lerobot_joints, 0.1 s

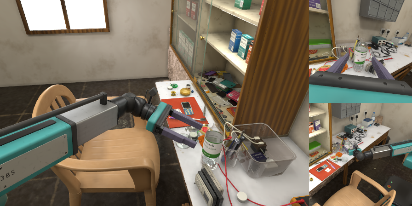R joints -49 79 149 -77 -77 -82, 708 364 847, 84 -49 -26, -50 -86 0, 91. Torso joints 520. Camera 485 -172 1349, 12 83 -55, 99 -14 0
{"j1.pos": -48.7, "j2.pos": 79.4, "j3.pos": 149.0, "j4.pos": -77.0, "j5.pos": -76.6, "j6.pos": -82.5, "grip.pos": 71, "t1.pos": 519.6}

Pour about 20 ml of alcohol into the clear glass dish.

{"j1.pos": -48.3, "j2.pos": 79.3, "j3.pos": 149.8, "j4.pos": -77.1, "j5.pos": -76.3, "j6.pos": -82.5, "grip.pos": 71, "t1.pos": 519.6}
